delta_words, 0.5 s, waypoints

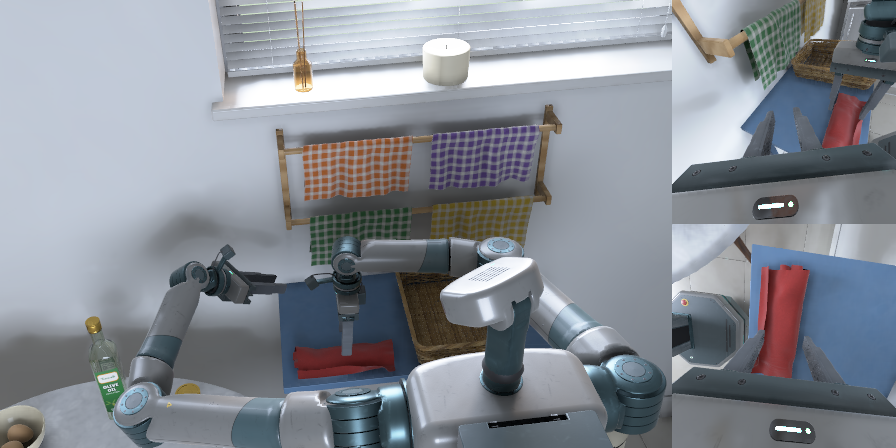R -39 1300 1324, -6 100 -1, -8 1 100, 72. L -207 1189 1412, 67 52 53, 62 1 -79, 35. Base. Camera 1364, -3 58 81, 100 5 0

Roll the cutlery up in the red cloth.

R left 6 down 26 away 1 tipaway 1 ccw 1 tipright 3 L right 8 down 7 away 50 tipaway 9 ccw 7 tipright 11 close 4 B500500500
